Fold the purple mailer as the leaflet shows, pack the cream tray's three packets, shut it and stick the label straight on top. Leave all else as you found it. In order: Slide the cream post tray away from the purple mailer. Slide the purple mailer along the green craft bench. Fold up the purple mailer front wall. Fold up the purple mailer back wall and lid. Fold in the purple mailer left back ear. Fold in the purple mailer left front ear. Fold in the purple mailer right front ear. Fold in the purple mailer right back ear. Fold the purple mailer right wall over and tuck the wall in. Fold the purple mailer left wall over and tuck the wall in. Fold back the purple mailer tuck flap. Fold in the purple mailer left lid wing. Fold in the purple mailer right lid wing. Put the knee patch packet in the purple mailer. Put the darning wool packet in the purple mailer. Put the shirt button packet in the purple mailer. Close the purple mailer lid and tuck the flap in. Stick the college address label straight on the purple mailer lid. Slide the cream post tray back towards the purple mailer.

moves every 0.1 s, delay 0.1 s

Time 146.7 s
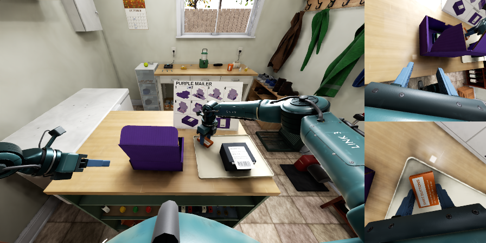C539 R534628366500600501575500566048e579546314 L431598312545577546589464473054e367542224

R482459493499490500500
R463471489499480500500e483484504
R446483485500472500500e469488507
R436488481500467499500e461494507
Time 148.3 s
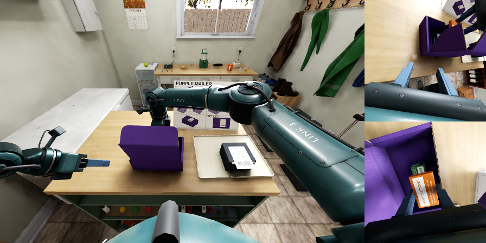C539 R477608351500600500504500600048e542538315 L431598312545577546589464473054e367542225

R500525489
R500534490
R500533497
R500529500
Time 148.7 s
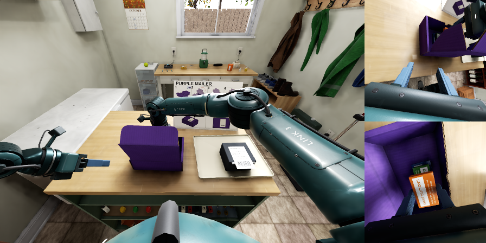C539 R477619348500600500504500600048e542542315 L431598312545577546589464473054e367542225

R500521500
R499511500
R500503500
hold
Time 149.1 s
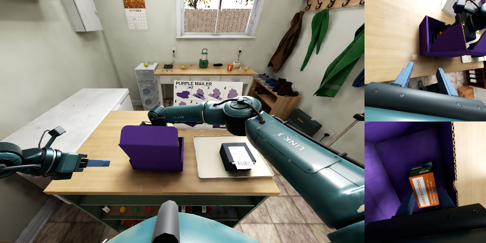C539 R477626348500600500504500600048e540547315 L431598312545577546589464473054e367542225

hold
R500500500500500500511 L500500500500500500460
L500500500500500500460
L500500500500500500460
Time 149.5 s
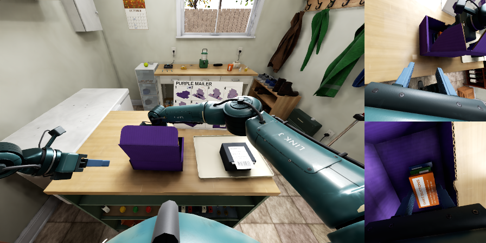C539 R477626348500600500504500600054e541547315 L431598312545577546589464473047e367542224

L500500500500500500460
L500500500500500500467
hold
hold
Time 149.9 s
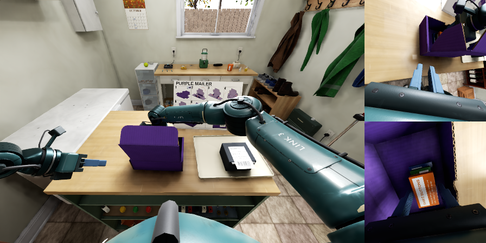C539 R477626348500600500504500600059e541547315 L431598312545577546589464473011e367542224

hold
R500496500
R500477500
R500456502
